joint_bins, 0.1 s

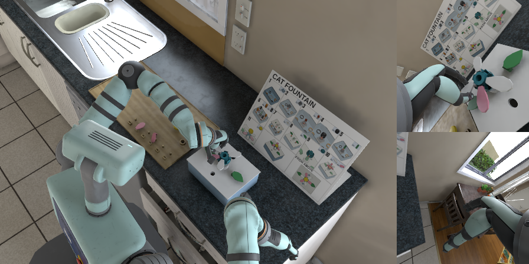R joints 153 105 -105 129 -145 143 -143, 365 -363 284, 0 0 -100, 64 -77 0, 81, tips 13 -10 103, 18 89 104, 3 90 105. L joints 122 46 -92 110 106 -100 123, 500 44 150, 1 14 -99, -100 -7 -2, 17, tips 14 -24 104, 19 -53 105, 6 -54 104. Torso joints 214. Base. Camera 5 -535 1269, 35 48 -80, 81 -58 0

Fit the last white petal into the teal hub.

128 128 128 128 128 128 128 255 128 128 128 128 128 128 128 128 128 130 126 126 126 131 125 127 7 127 129 129 128 128 128 128 128 128 128 128 128 128
